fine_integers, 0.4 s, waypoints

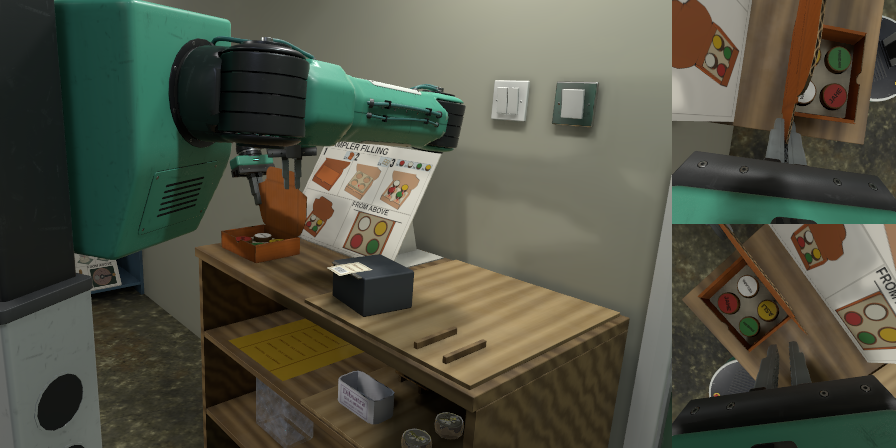R 623 -23 987, 21 7 -98, 54 -84 5, 14. L 751 135 906, -21 -35 -91, -87 49 1, 2. Base. Camera -553 -598 1216, 90 35 -24, 37 -93 3
62297,-2280,98692,-29850,-8871,-3416,1400,75081,13463,90615,13907,-23826,2900,170,0,0,0

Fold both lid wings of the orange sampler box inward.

63796,-3678,99869,-27901,-13126,-2460,1400,75069,13462,90612,13908,-23834,2877,495,-2,-3,-5
